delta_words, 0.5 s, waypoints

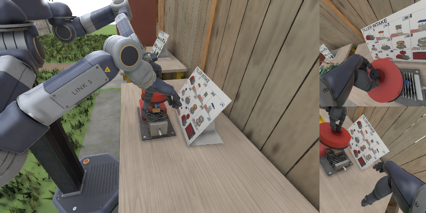R 1 285 407, 0 100 1, 80 0 60, 96, tips 15 -12 123, 21 106 124, 4 107 126, -13 107 122, -28 105 102. L -23 327 710, 0 100 0, -69 0 -72, 17, tips 16 -24 124, 16 -69 125, 7 -43 71, -9 -40 63, -21 -39 57. Base. Camera 606, 1 56 83, 100 -1 0

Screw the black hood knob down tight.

R right 0t501500500i500500501m500501499r500500500l500500500 L left 1 cw 60 tipleft 1 close 15t500483496i502516496m500500495r499500495l501499496 B500500500
